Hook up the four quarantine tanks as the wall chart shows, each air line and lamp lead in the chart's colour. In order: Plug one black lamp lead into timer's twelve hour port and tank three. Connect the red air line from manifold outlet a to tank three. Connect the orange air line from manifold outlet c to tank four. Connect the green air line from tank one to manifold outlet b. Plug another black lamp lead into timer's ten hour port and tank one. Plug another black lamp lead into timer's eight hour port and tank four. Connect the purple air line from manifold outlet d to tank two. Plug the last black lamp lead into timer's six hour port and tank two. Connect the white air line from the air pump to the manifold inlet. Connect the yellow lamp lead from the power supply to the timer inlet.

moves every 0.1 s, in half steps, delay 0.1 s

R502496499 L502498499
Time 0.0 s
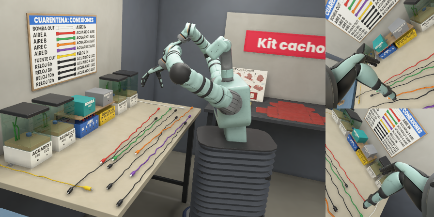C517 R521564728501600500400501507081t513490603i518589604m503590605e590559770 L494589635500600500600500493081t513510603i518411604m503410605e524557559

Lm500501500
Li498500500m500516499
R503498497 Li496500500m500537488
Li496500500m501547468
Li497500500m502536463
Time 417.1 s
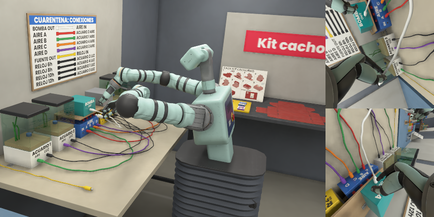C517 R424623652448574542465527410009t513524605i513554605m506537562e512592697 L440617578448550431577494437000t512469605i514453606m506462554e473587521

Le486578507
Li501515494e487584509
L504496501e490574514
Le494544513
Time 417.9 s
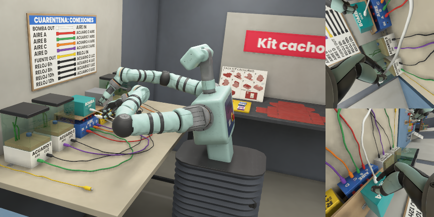C517 R424623652448574542465527410009t513524605i513554605m506537562e512592697 L439617578448550431577494437000t512468605i514453606m506462553e470604522

R504496501500502500500 L503500503500502500500t501492497i500508497
R510492509496508499500 L502512515504514501500m500500501e502560501
R518486519492514498500 L502524525508528500500t501492498
R519484522492516498500 L501528527511532499500i501509497
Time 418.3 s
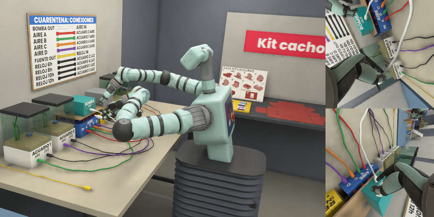C517 R426622654451576543460525412009t513524605i513554605m506537562e513591699 L439620581441553439570496429000t511468605i513452606m506463553e472615522

R519484522492516498500 L499528527510532501500t502490497i502510497
R519488522490516497500 L499528529508534500500t502488496i502512496
R520488524490516497500 L499528529509534498500t502487495i502513495m500500499
R518488526492516500500 L499528529511534497500t502485495i502514495
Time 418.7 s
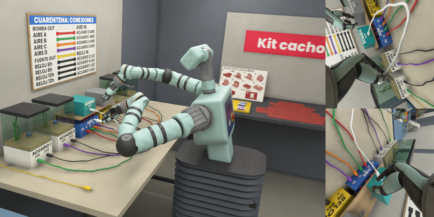C517 R430619659457579544450519416009t513524605i513554605m506537562e516589703 L437628588429557459550501414000t511468605i513453606m506462554e476624517

R518490526492516500500 L498528531511534497500t503484494i503515494
R519490524490516499500 L496528530509534496500
R519490524490516499500 L497528528508536494500
R519490524492516500500 L497528528508536494500
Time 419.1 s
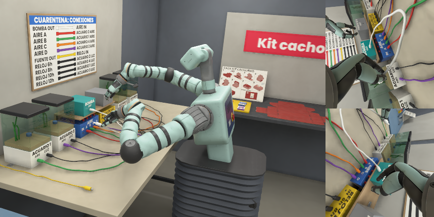C517 R433618664463582543439514422009t513524605i513554605m506537562e520588708 L436635595423562482527506404000t512468605i516453606m506462553e481627511

R518490526492516500500 L496528530510534494500
R517492523492514500500e516492517 L496528530508534492500
R517492521492514500500 L498528531508534492500
R517492521492514500500 L498528532508534492500
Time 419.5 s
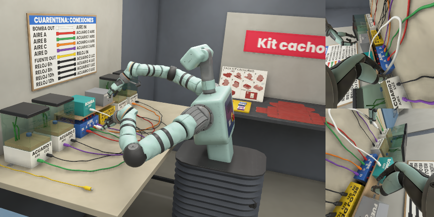C517 R437617669467585542431509428009t513524605i513554605m506537562e524586712 L435641603425566506502511401000t513468605i516453606m506463553e484628508

R515492521494512500500 L498526532506534491500
R514494518494510500500 L498524532506534491500
R512494516494510500500 L497526534505534489500
R510494515496510501500 L494526540505534489500
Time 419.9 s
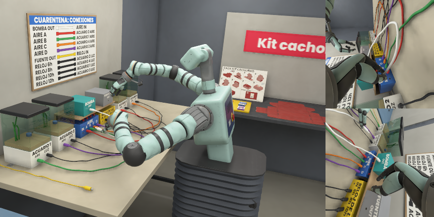C517 R440616673471587540425505434009t513524605i513554605m506537562e527585715 L434648611433570527478516404000t513468605i516453606m506463553e482626509

R511494513496508501500 L488528544505530491500
R511496513496508501500 L477530548503520495500
R509496513496508501500 L468530549501510496500
R508496510498506501500 L465526538501504498500
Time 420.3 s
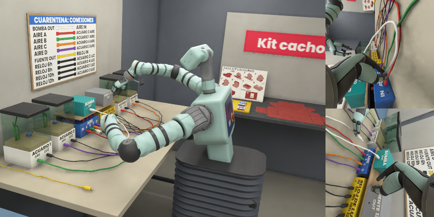C517 R441615676472588539421502439009t513524605i513554605m506537562e529585717 L428655621442572539464520409000t513468605i516453606m506463553e477629519

R508494508498504501500 L462520525
R507494504498504501500 L465512515
R506496502 L473504507
R504496501 L482500504
